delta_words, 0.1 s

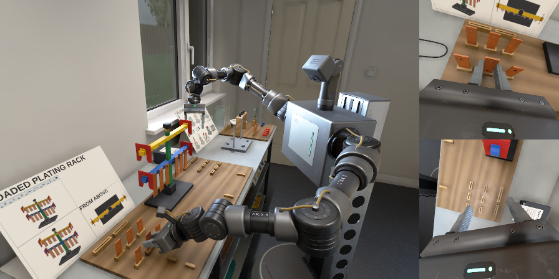R -76 404 1256, 2 92 -38, -100 0 -7, 76. L -185 589 626, -76 58 31, 37 0 93, 24. Base. Camera 654, 0 36 93, 100 -1 0

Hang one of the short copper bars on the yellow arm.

R right 0 L right 4 up 43 away 13 tipaway 0 close 24 B500500500
